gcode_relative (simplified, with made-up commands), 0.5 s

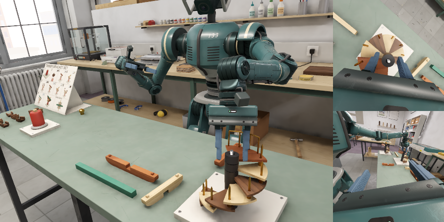R 325 -194 275, 17 98 -7, 92 -13 36, 110. L 663 413 172, 33 15 -93, 43 -91 0, 50. Base. Camera 1155 646 498, -70 -62 -35, -63 77 -8

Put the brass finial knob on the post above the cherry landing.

T2 G91 G1 X-9.3 Y-5.3 Z24.9 A0.0 B0.0 C0.0 S53.9
